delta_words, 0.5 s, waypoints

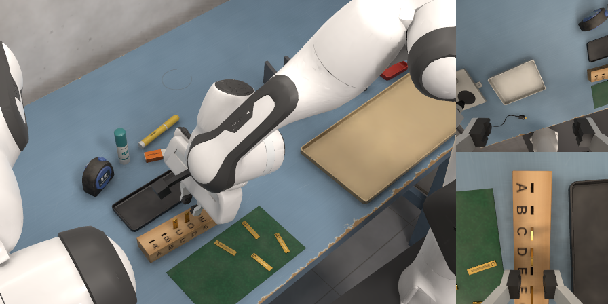R -61 1056 780, -29 94 -20, -58 0 81, 21. L -429 802 697, 2 99 10, 93 -6 36, 80. Camera 1138, 1 76 66, 100 -1 0

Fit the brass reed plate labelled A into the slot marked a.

R left 9 down 33 near 6 cw 1 L right 0
